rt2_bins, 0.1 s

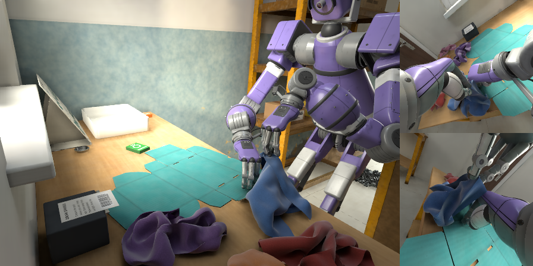R 522 87 756, 17 29 -94, 46 82 34, 0, tips 11 49 122, 18 47 124, 3 51 124, -13 51 122. L 473 97 863, 1 0 -100, -99 -16 -1, 1, tips 14 -37 124, 21 -53 126, 9 -54 128, -13 -47 121. Base. Camera 1036 560 1155, -53 -78 -33, -83 55 2

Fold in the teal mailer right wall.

0 128 128 128 128 128 128 255 129 129 127 128 127 127 128 128 128 128 128 128 128 128 130 128 128 128 255 128 128 128 128 128 128 128 128 128 128 128 128 128 128 128
